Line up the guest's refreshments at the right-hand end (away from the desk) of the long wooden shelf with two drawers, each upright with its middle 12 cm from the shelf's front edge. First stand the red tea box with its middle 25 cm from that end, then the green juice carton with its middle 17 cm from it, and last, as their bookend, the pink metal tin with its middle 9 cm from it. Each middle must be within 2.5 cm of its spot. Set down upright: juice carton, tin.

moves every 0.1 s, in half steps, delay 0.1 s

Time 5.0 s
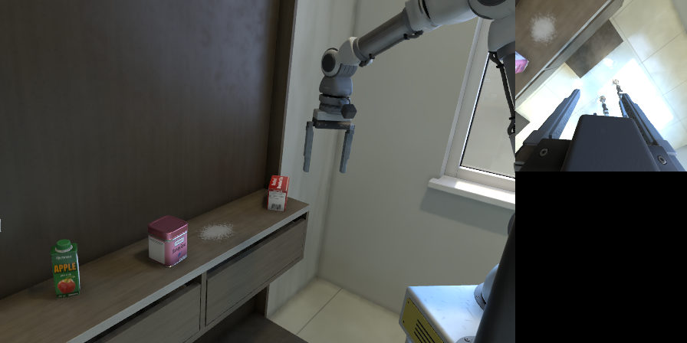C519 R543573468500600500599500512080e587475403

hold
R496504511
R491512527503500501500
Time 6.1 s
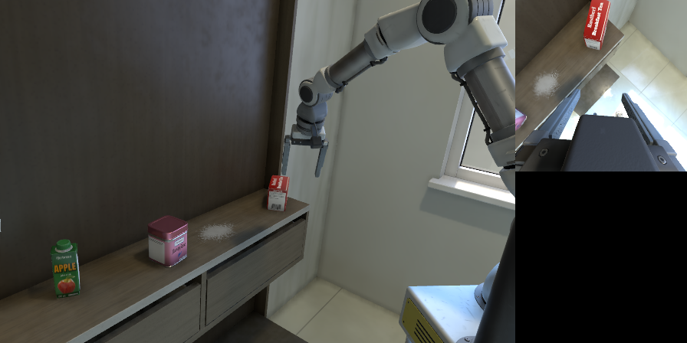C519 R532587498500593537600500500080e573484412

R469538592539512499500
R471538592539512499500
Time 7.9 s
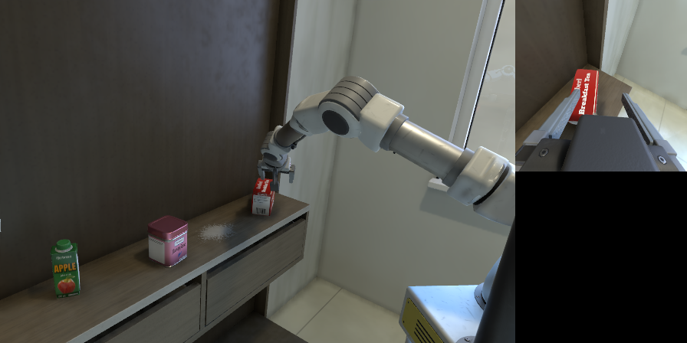C519 R520606538512564576599500484080e539525419

R455500462
R460502468
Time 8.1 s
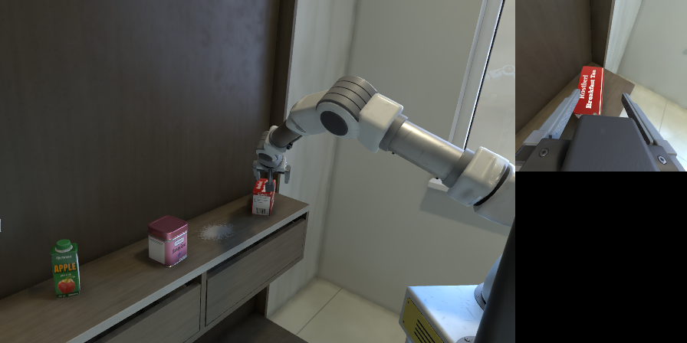C519 R516605534511564576599500485080e538525416

R475504481
R487504491
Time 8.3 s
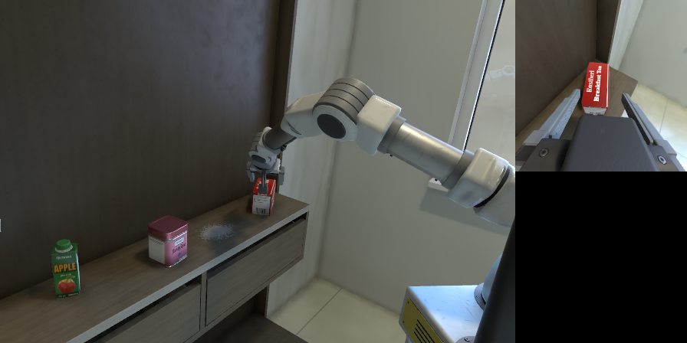C519 R512605531512564576599500485080e536526413

R491502495
R497500499
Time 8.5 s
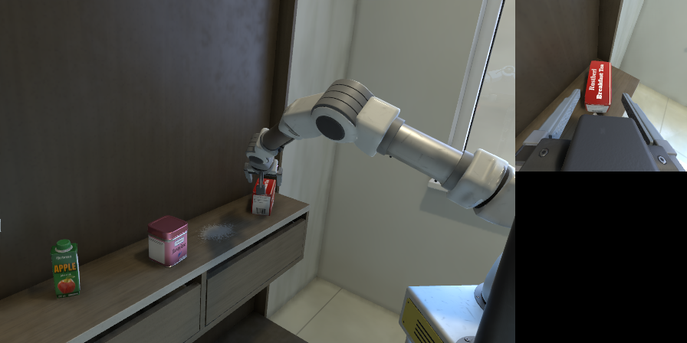C519 R511606530511564576599500485080e535526413

hold
hold
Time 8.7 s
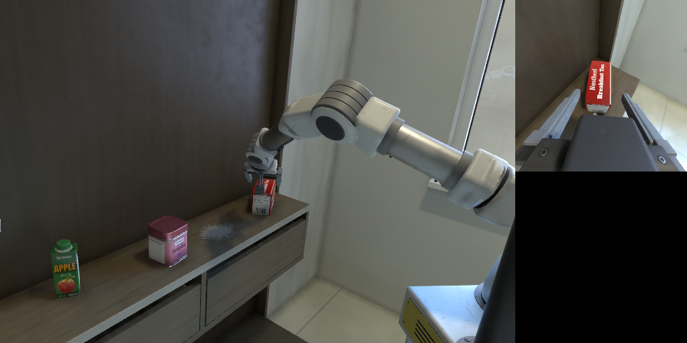C519 R510606530511564576599500485080e535526413

hold
R500512513
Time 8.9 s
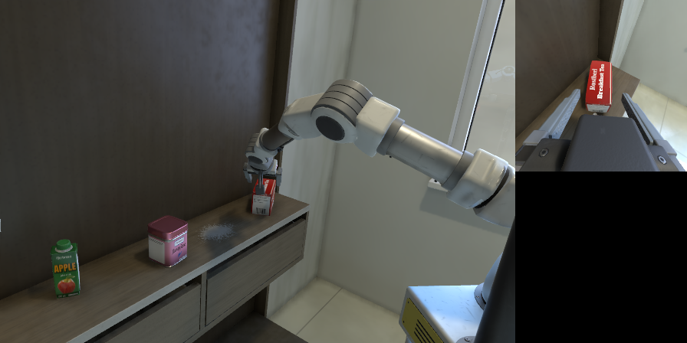C519 R510606530511564576599500485080e535526412

R500526529500502500500
R500538542
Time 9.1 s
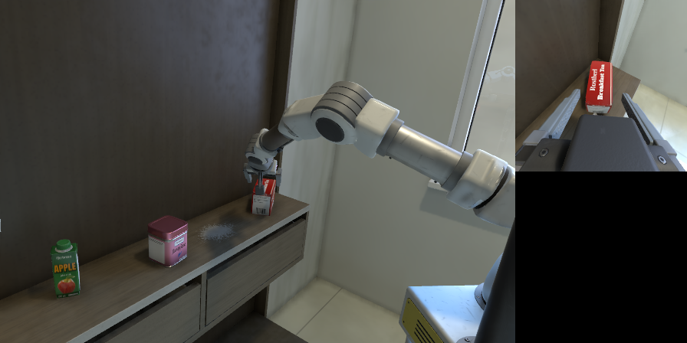C519 R510607532512564576599500485080e535527413

R499538545500502500500
R503536543
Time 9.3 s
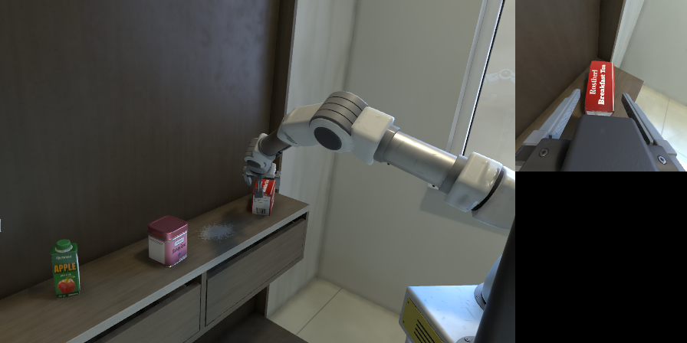C519 R510611536512564576599500484080e536532418

R504534540
R505530538
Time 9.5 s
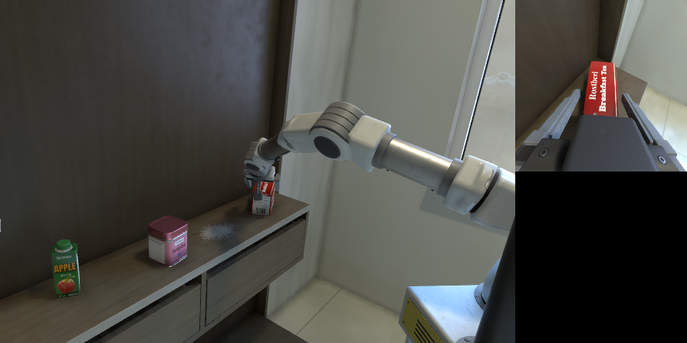C519 R511615541513564576599500483080e537537422

R506530537
R506530537
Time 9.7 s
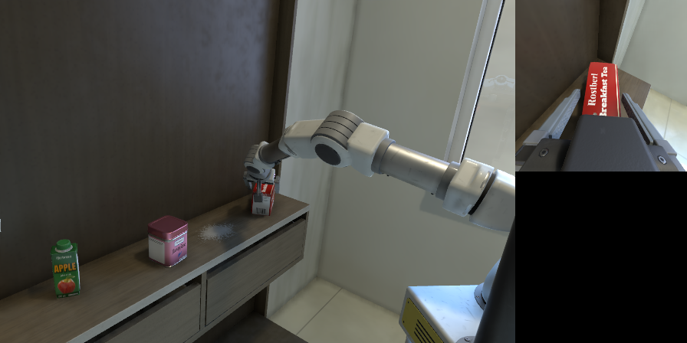C519 R511618545513564576599500483080e539542426

R506532535500500500496
R505528533
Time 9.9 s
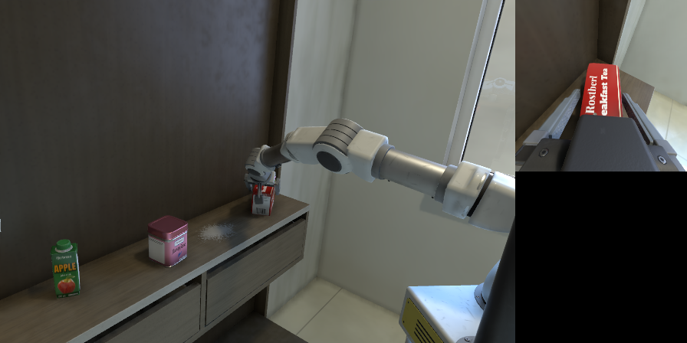C519 R512621548513564575599500483079e541546430

R505524529
R504514518
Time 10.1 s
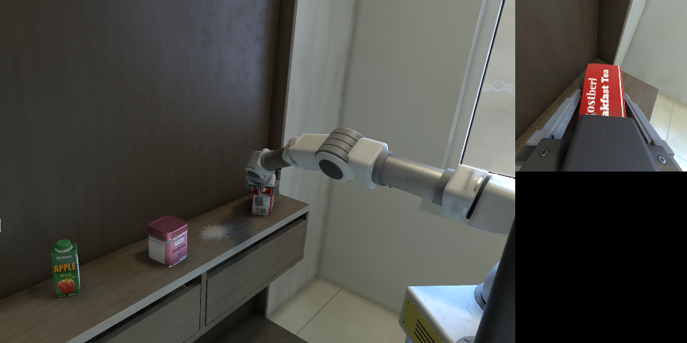C519 R513624552513564575599500483076e543552434

R501506506
hold
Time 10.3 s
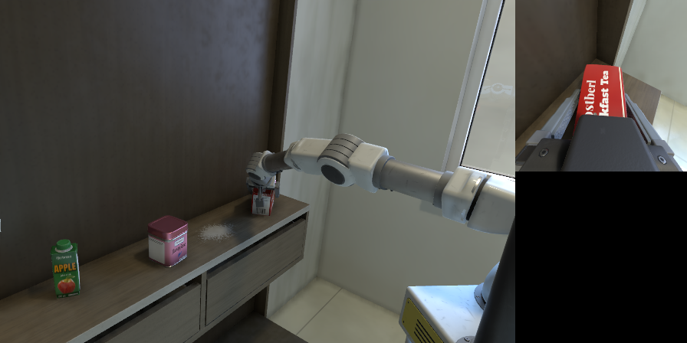C519 R513626553513564575599500483076e545555436

hold
R500500500500500500495
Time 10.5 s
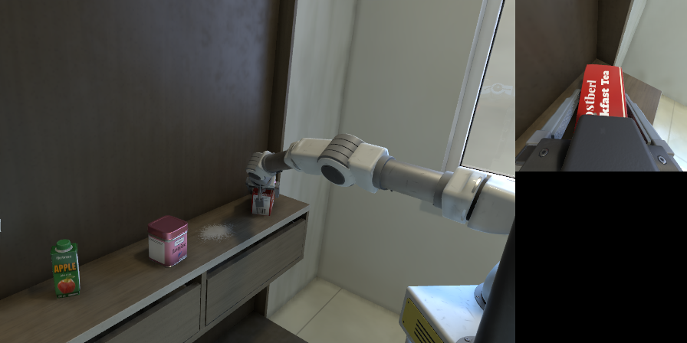C519 R513626553513564575599500483076e545555436

hold
R500500500500500500495
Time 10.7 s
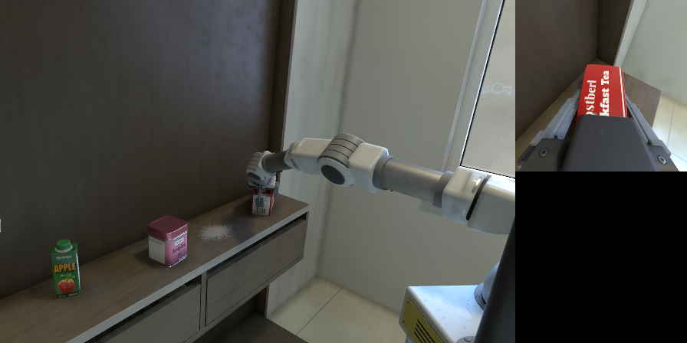C519 R513626553513564576599500483071e545555436

hold
R500500500500500500495
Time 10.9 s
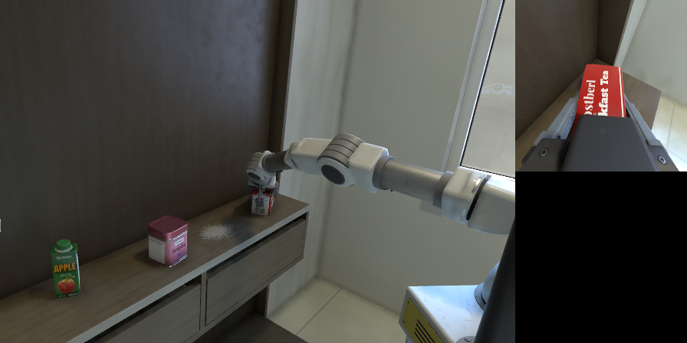C519 R513626553513564576599500483066e545555436

hold
hold
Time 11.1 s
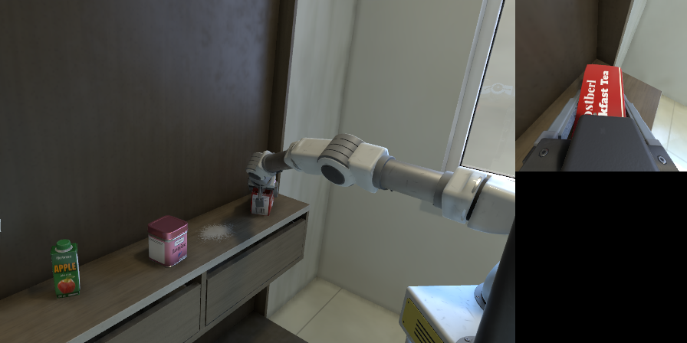C519 R513626553513564576599500483065e545555436

hold
R498484496500500500495
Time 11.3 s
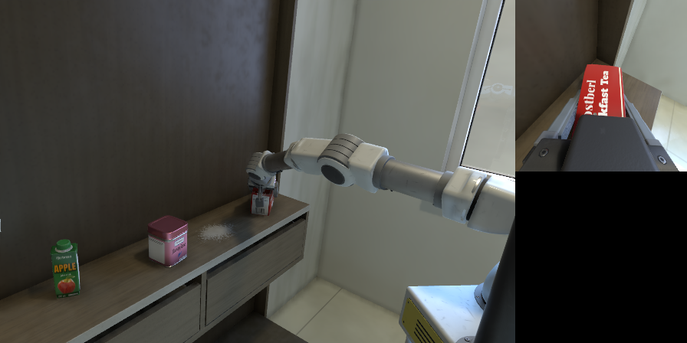C519 R513626553513564576599500483065e545555436

R495468494500498500500
R489456485500486500500
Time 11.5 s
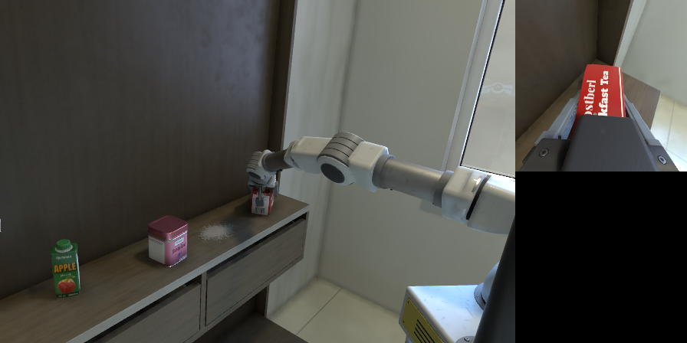C519 R513624553513564576599500483065e545554436

R485462478500474500500
R480470472500466500500
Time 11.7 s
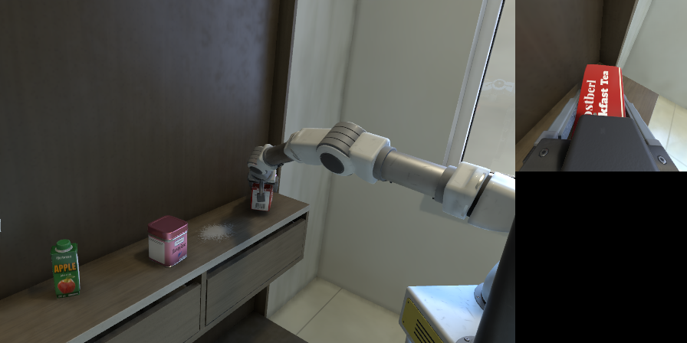C519 R511620551508564576599500490065e544549434

R478480468500462500500
R476486469498462501500
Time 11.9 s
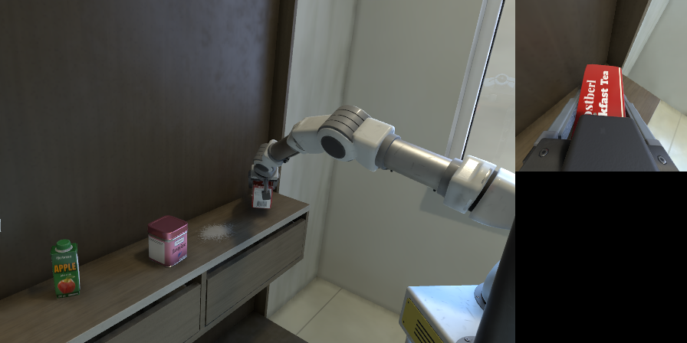C519 R509617548498564577600500503065e542540430

R476488467498462501500
R475492470500460500500
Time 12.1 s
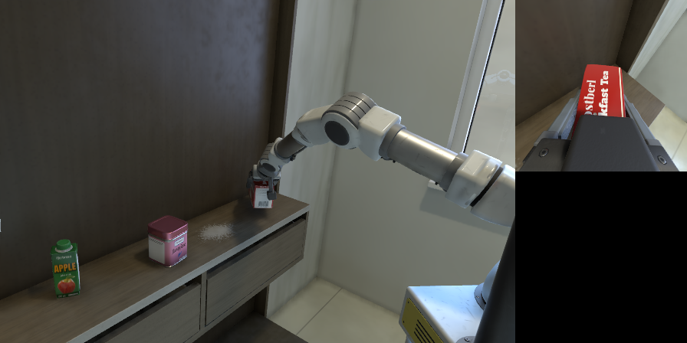C519 R507616545487564576599500516065e543533429

R474494468500460500500
R472496469500462500500
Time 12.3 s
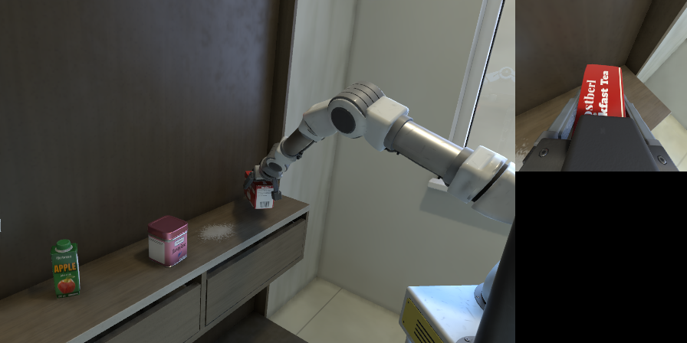C519 R504615541477564573595500531065e546528429

R469496468498462501500
R467500469498460501500
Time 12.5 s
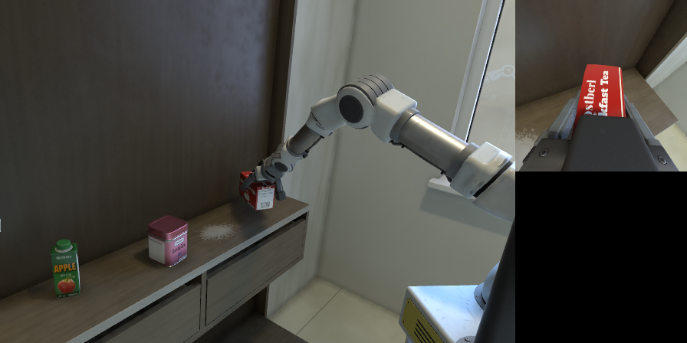C519 R501615538467564569590500543065e550524431

R469500473500460500500
R466504474500460500500
